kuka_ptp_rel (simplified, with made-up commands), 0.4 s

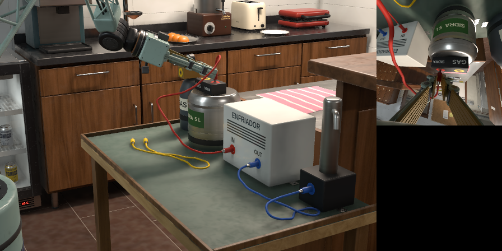R joints -50 55 86 -90 59 -43, 890 580 267, 86 -31 -40, 33 94 0, 14. Torso joints 160. Camera -10 -1033 651, 43 85 -30, 89 -46 -1

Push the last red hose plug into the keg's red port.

PTP_REL {A1 0.09, A2 0.41, A3 -0.23, A4 0.64, A5 -0.59, A6 -0.30}
GRIP(0.4)
